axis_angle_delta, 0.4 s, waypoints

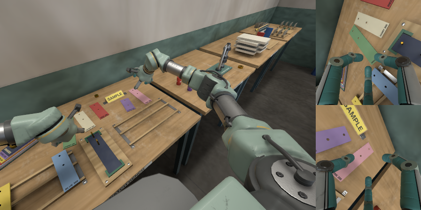R 747 -318 115, 62 12 -78, 54 -78 32, 72, tips 0 -44 147, 38 22 147, -38 22 147. L 585 88 96, 62 6 -78, -27 -92 -29, 29, tips 0 24 144, 19 -11 144, -19 -11 144. Base. Camera 98 -46 553, 63 -40 -67, -53 -85 0

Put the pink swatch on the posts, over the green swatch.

right position: 0.0 0.0 0.0; gripper: 7.2; thumb: 0.0 -0.1 0.0; index: 0.0 0.0 0.0; middle: 0.0 0.0 0.0
left position: -7.0 -3.5 0.3; rotation: -0.16 0.08 0.98 4.1; gripper: 4.0; thumb: 0.0 0.4 0.2; index: 0.6 -0.3 0.3; middle: -0.5 -0.3 0.3
base: 0.0 0.0 0.0
